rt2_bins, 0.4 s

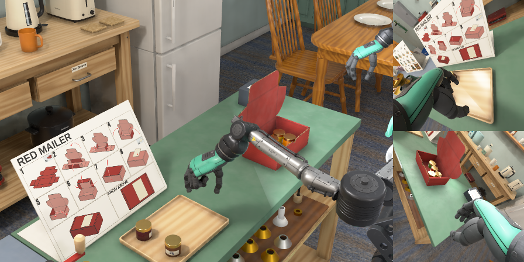R 384 -358 1016, -1 0 -100, 86 50 0, 31, tips 15 24 125, 21 70 125, 4 70 125, -12 70 121, -27 72 109. L 537 476 949, 0 0 -100, -87 -50 0, 40, tips 15 -9 124, 15 -84 125, 6 -44 74, -10 -41 66, -21 -39 60. Base. Camera -76 1454 1805, 47 -72 -50, -83 -55 1

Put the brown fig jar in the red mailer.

0 128 128 128 128 128 128 173 128 128 128 128 128 128 128 128 128 128 128 128 128 128 128 129 189 124 128 129 176 149 128 128 128 128 128 128 128 128 128 128 128 128 128 128 128 128 128 128
